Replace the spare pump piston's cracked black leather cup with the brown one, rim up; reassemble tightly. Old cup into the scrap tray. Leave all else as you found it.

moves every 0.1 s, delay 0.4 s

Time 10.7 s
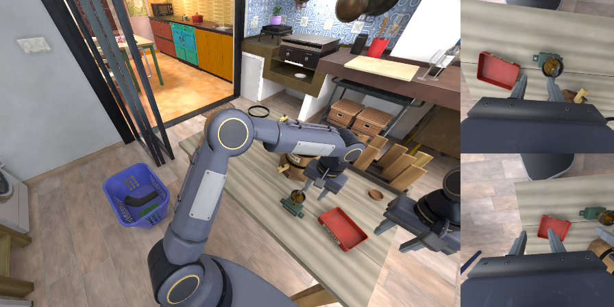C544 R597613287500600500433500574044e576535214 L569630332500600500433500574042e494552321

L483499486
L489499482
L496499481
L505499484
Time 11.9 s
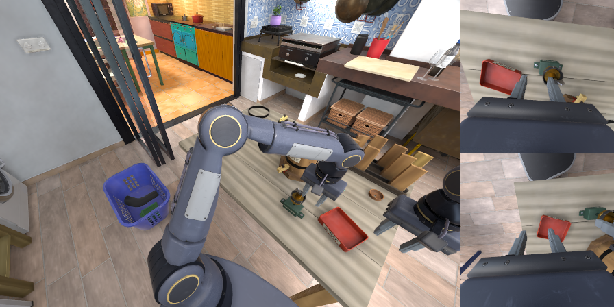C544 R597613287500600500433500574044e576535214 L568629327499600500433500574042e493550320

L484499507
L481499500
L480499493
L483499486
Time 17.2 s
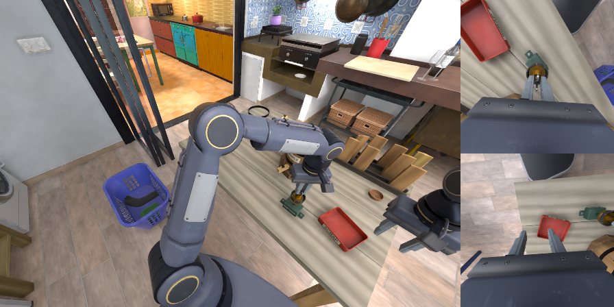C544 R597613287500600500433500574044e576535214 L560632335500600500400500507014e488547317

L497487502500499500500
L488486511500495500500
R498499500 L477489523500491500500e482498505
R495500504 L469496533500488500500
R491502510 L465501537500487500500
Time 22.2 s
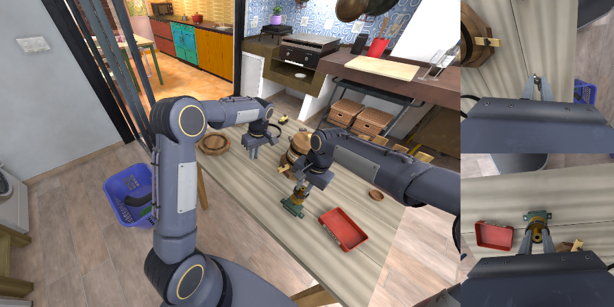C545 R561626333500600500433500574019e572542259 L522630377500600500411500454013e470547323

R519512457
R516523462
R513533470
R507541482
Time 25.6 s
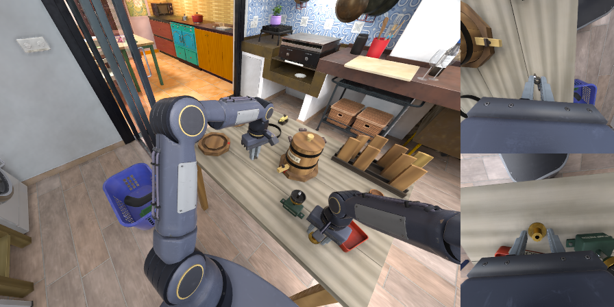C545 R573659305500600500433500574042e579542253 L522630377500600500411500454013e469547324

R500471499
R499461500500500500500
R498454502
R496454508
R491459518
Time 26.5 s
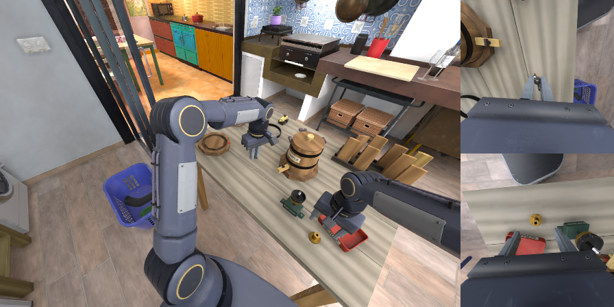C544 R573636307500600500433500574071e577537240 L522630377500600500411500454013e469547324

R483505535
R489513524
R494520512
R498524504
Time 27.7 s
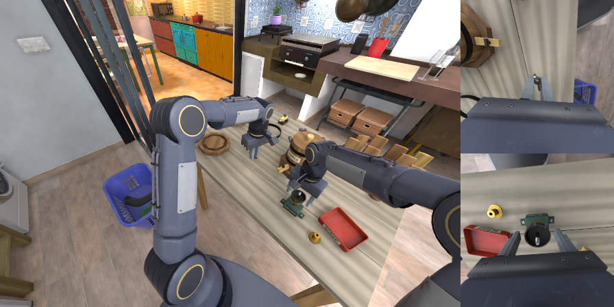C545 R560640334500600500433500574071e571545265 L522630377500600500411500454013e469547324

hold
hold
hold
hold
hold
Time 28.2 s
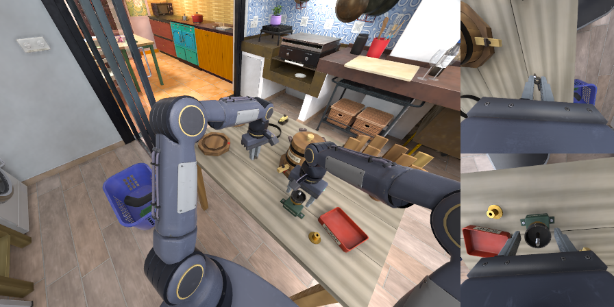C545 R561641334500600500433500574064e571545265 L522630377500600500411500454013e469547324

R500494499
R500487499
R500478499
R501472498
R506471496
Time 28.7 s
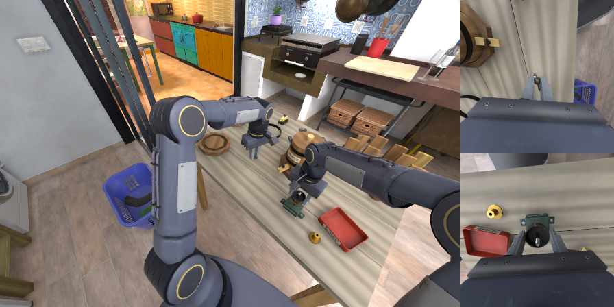C545 R560641334500600500433500574049e571545265 L522630377500600500411500454013e469547324

R513476492
R526489485500501500500
R536500479500502500500
R542506477
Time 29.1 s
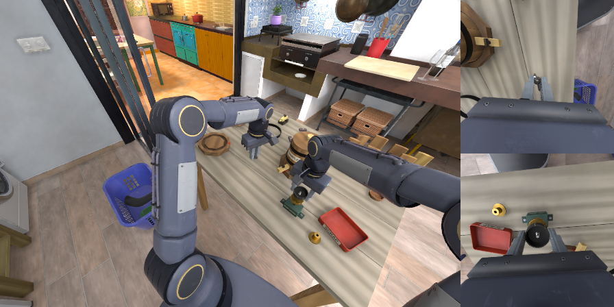C545 R561632334500600500433500574049e571543262 L522630377500600500411500454013e470547324

R543508476500502500500
R543511475
R541514476500502499500
R537521479500502499500
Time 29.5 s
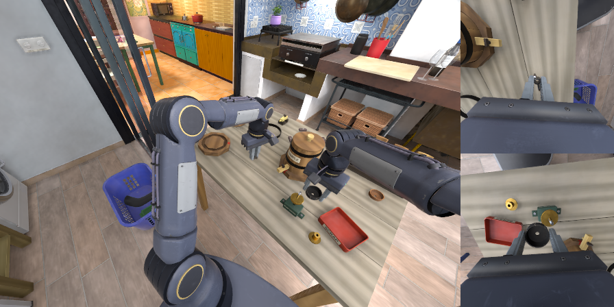C545 R571627328500600500434500575049e575541255 L522630377500600500411500454013e469547324

R531528482
R524533486500501500500
R514533491
R506527495
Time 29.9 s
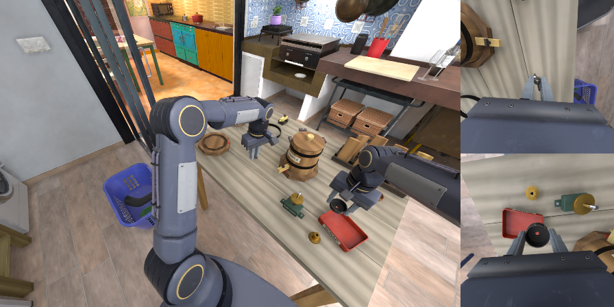C545 R590632318500600500436500577049e581540247 L522630377500600500411500454013e469547324

R501517498
R500507499
R500501499
hold
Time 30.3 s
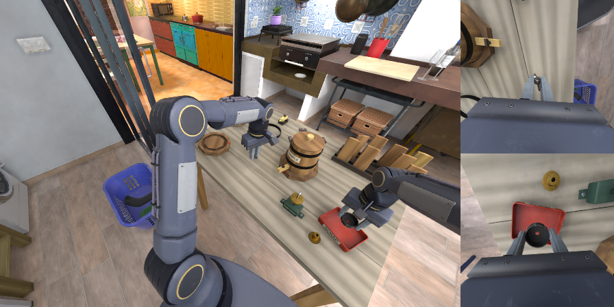C545 R600646312500600500437500578049e585543249 L522630377500600500411500454013e469547324

hold
R499506500
R499513500
R499519499
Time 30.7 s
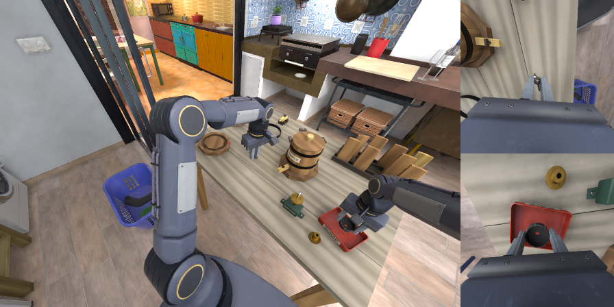C545 R601650312500600500437500578049e586544251 L522630377500600500411500454013e469547324

R499520499
R499516499
R500510499500500500521
R500504499
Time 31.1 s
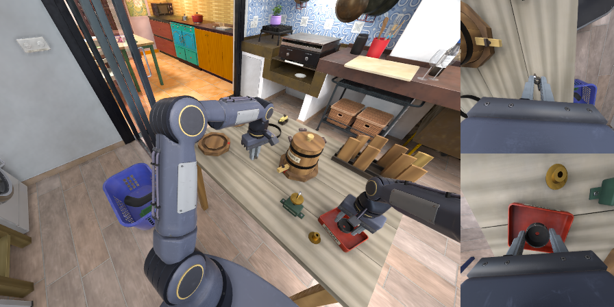C545 R600656312500600500437500578049e587546254 L522630377500600500411500454013e469547324

hold
hold
hold
hold
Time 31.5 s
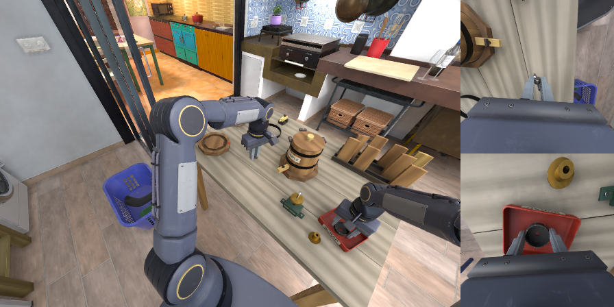C545 R600661312500600500437500578049e588548257 L522630377500600500411500454013e469547324

hold
hold
R499494500
R500486500
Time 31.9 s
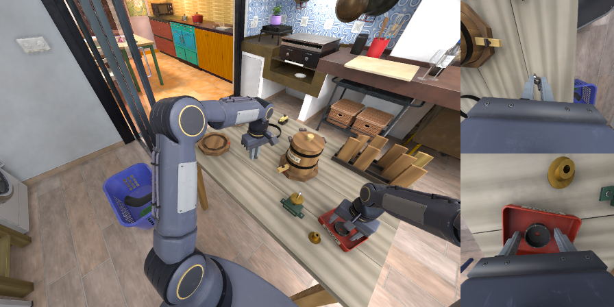C545 R600661312500600500437500578070e588548257 L522630377500600500411500454013e469547324

R502475501
R506467504501499499505
R520473513503498498500
R534484522504497496500
R541495526504496496500
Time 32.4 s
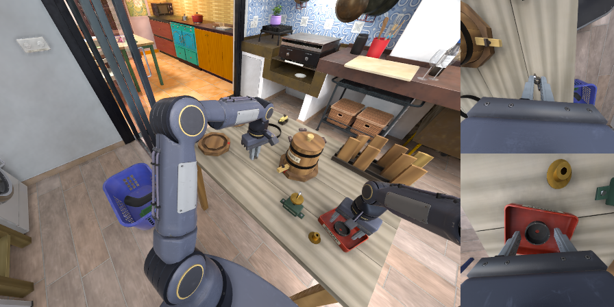C545 R601657312500600500437500578070e588547255 L522630377500600500411500454013e469547324

R543498527504495495500
R543499527505495495500
R543499527505496495500
R543500527505496495500
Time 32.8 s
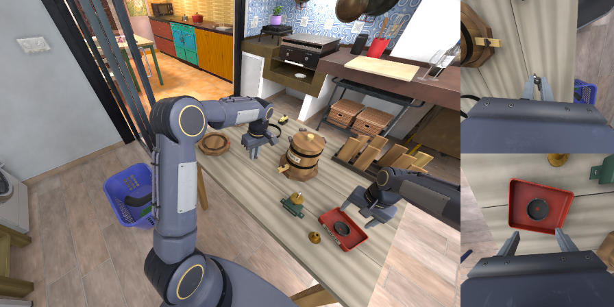C545 R611647319504600504435499576075e588546253 L522630377500600500411500454013e469547324

R541499527505496495500
R543499528505496495500
R542500528505496495500
R538502525505496495500
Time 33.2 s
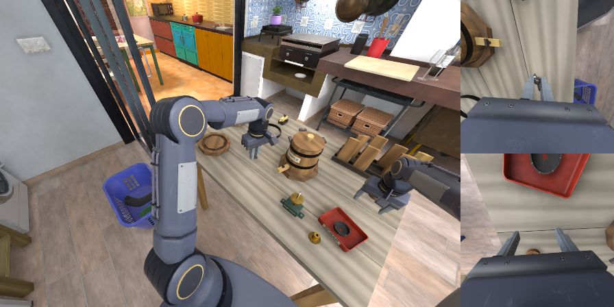C545 R630647331510599511430499571075e594553260 L522630377500600500411500454013e469547324

R532504521504497496500
R519508513502498498500
R507510505501499499500
R502506500
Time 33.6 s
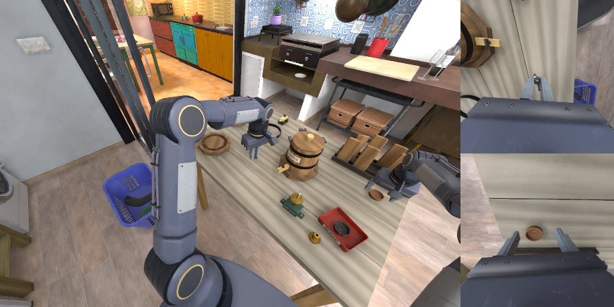C545 R651647345516597519425500566075e602568269 L522630377500600500411500454013e469547324

hold
R499499499
hold
hold
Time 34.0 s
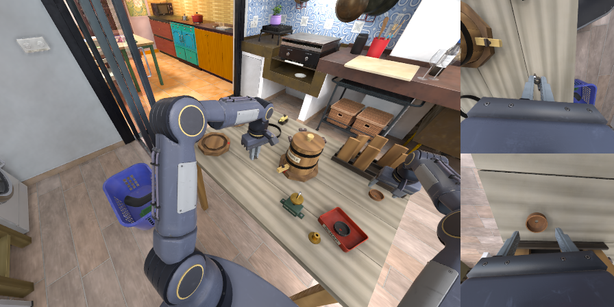C545 R656651348518596521423500564075e604574272 L522630377500600500411500454013e469547323

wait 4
R499504500
R500510501
R500516501
R500518500
R499517499
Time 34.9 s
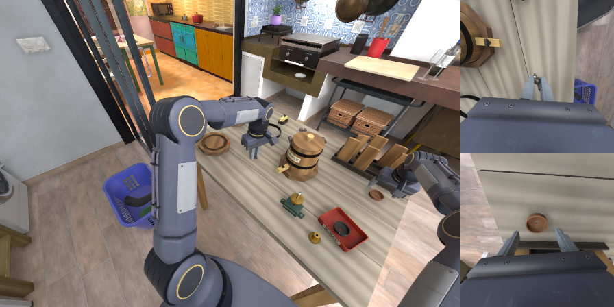C545 R656651348518596521423500564075e604574272 L522630377500600500411500454013e469547324

R499513499
hold
R500501499
hold
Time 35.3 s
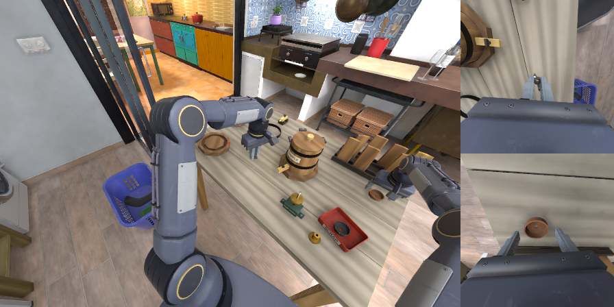C545 R656658349518596521423500564075e605577274 L522630377500600500411500454013e469547324

R499499499500500500473
hold
hold
hold
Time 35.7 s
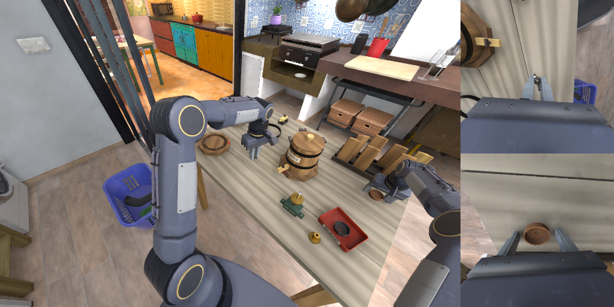C545 R657661349518596521423500564075e606578274 L522630377500600500411500454013e469547324

hold
hold
hold
hold
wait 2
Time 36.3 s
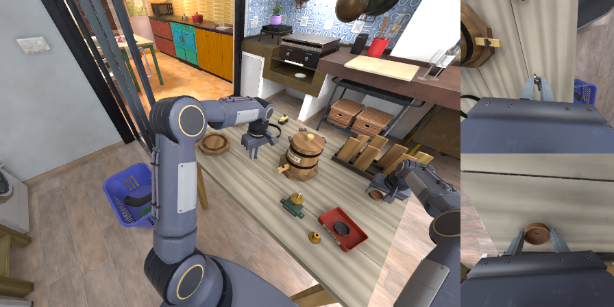C545 R656661349518596521423500564052e606578274 L522630377500600500411500454013e469547324

R500493500
R499485500
R497473499
R494463498
R484459497
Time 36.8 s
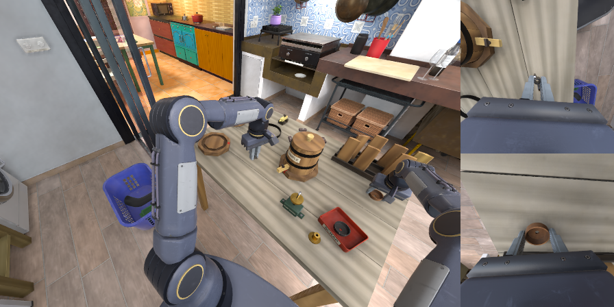C545 R656661349518596521423500564049e605578274 L522630377500600500411500454013e469547324

R472461495e487471487
R463465494
R458471493
R456475492
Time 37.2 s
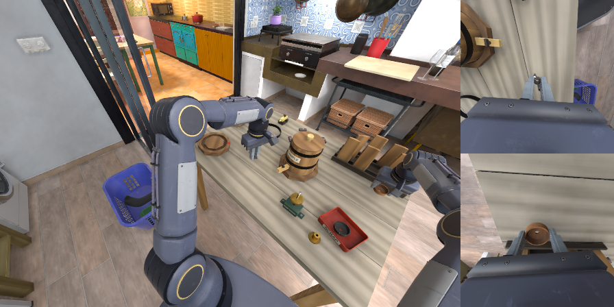C545 R655648349518596521423500564049e604573272 L522630377500600500411500454013e469547323

R455476492
R454479492
R451482492
R451487492
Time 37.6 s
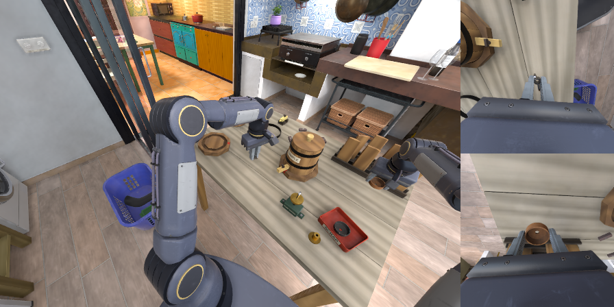C545 R636633346518596521423500564049e594556264 L522630377500600500411500454013e469547324

R450490492
R450494492
R449497491
R450498491
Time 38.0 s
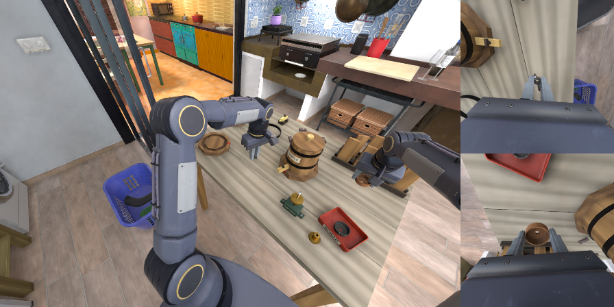C545 R618626343518596521423500564049e587548259 L522630377500600500411500454013e469547324

R451499491
R450500492
R449499492
R451499491
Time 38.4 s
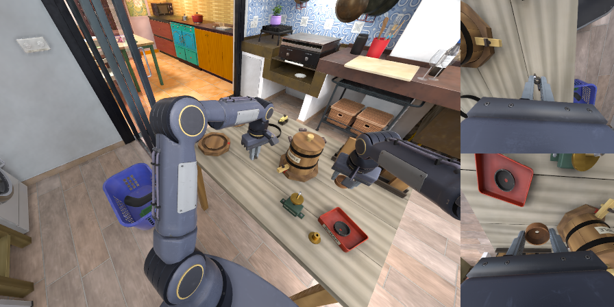C545 R596624340518596521423500564049e578542254 L522630377500600500411500454013e469547324

R456500492
R467503494
R480507496
R489509497
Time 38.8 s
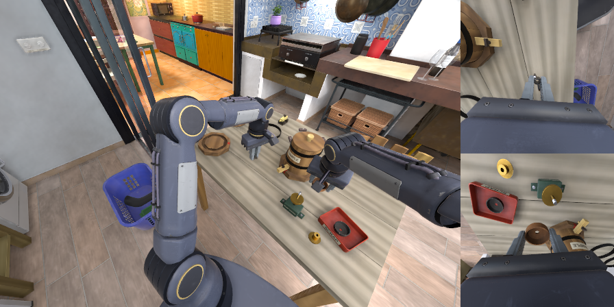C545 R574624337518596521423500564049e571539252 L522630377500600500411500454013e470547324

R495509498
hold
R500501499
hold
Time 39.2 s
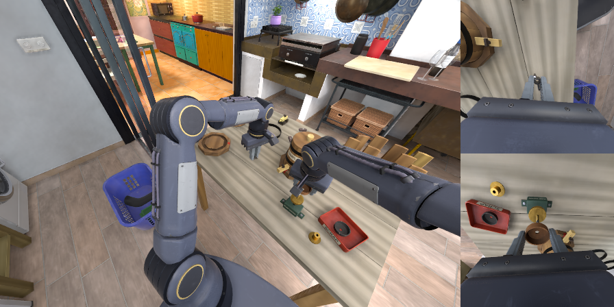C545 R561626335518596521424500564049e566538252 L522630377500600500411500454013e470547324

hold
hold
hold
R501499499
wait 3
R500500499
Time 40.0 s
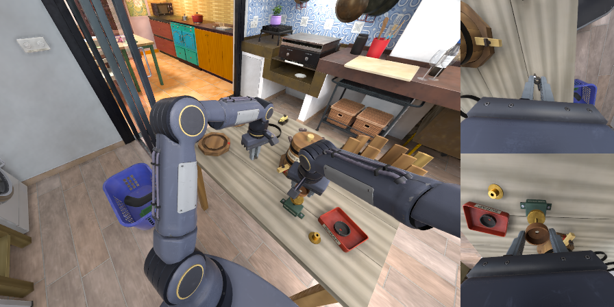C545 R561628335518596521423500564049e566538253 L522630377500600500411500454013e470547324

R500501498
R499503498
R499504499
R500505499
R501505499
R500506498
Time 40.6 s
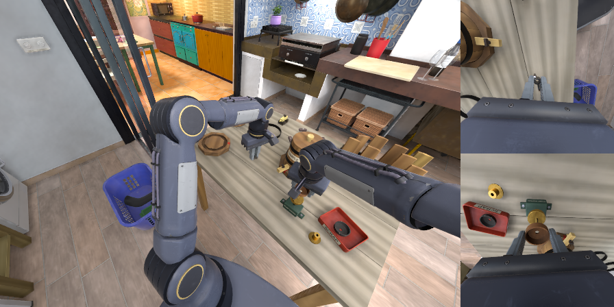C545 R561629335518596521423500564049e566538253 L522630377500600500411500454013e470547324

R500505499
R500505499
R500505499
R500505499
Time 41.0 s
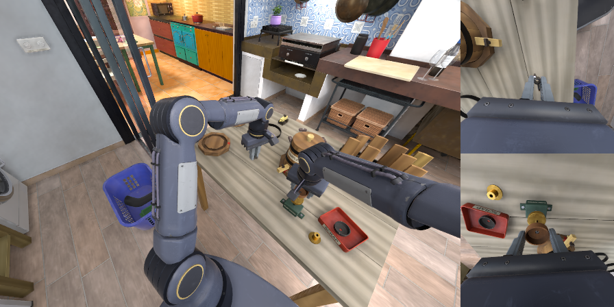C545 R561631335518596521423500564049e565538254 L522630377500600500411500454013e470547324

R500505499
R500505499
R500505499
R500505499
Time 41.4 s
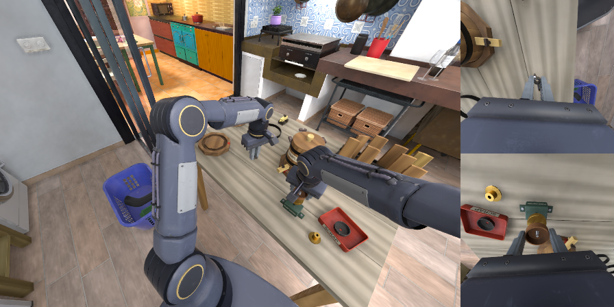C545 R561634335518596521423500564049e565539255 L522630377500600500411500454013e470547324

R500504499
R500504499
R499505499
R499505499
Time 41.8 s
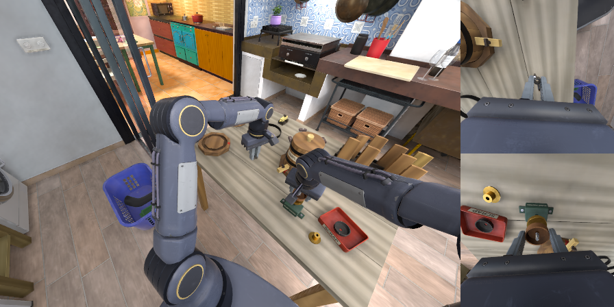C545 R561636335518596521423500564049e565539257 L522630377500600500411500454013e470547324

R500505499
R500504498
hold
hold
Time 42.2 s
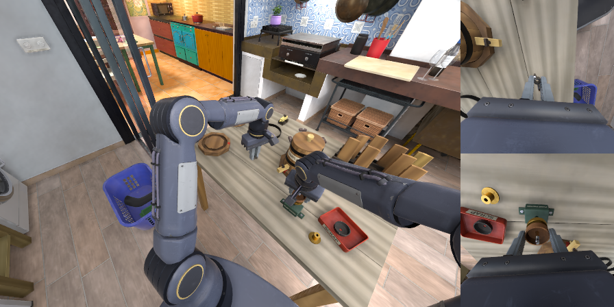C545 R561638335518596521423500564049e565540258 L522630377500600500411500454013e470547324

hold
R500499499500500500518
hold
hold
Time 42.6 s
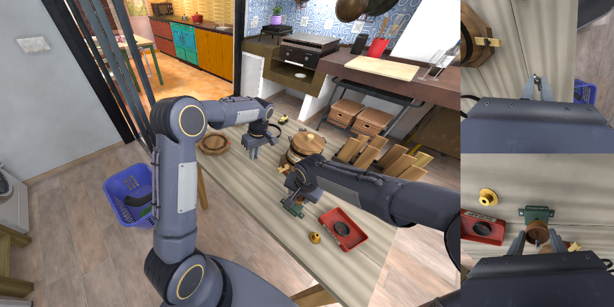C545 R561640335518596521423500564049e564540259 L522630377500600500411500454013e470547324

hold
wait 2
R500496499
R500490499
R500479498500500500479
